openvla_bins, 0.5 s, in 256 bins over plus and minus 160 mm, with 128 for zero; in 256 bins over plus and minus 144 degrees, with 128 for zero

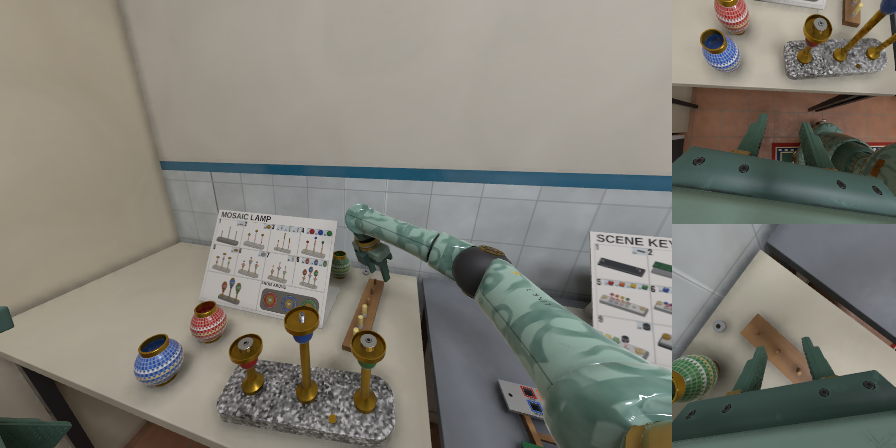R 133 151 692, 33 79 51, 56 26 -78, 49. L -289 236 234, 23 66 72, 89 15 -42, 45. Base. Head -36 20. Camera 482, 0 -94 -34

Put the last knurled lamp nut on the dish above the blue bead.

124 120 215 139 101 110 114 128 128 128 128 128 128 104 128 128 128 128 128
